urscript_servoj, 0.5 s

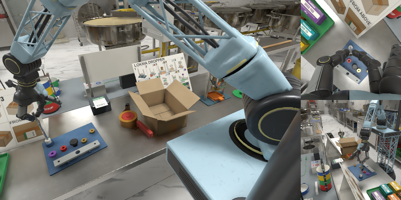R joints -43 48 3 82 -4 31 93, 679 613 1008, 23 23 -95, 71 -71 0, 4, tips 0 -15 175, 30 118 163, 0 12 178, -30 118 163. Torso joints 589. Camera -86 406 1470, 74 -37 -56, -46 -89 -3
servoj([-0.7462, 0.8356, 0.0547, 1.4300, -0.0748, 0.5465, 1.6215])
rq_move(248)
set_thumb([0.000, -0.015, 0.175])
set_index([0.030, 0.118, 0.163])
set_middle([0.000, 0.012, 0.178])
set_ring([-0.030, 0.118, 0.163])
set_torso([0.589])

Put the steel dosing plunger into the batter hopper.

servoj([-0.7461, 0.8038, 0.0554, 1.4229, -0.0696, 0.5847, 1.6174])
rq_move(255)
set_thumb([0.000, -0.005, 0.171])
set_index([0.030, 0.104, 0.172])
set_middle([0.000, -0.004, 0.170])
set_ring([-0.030, 0.104, 0.173])
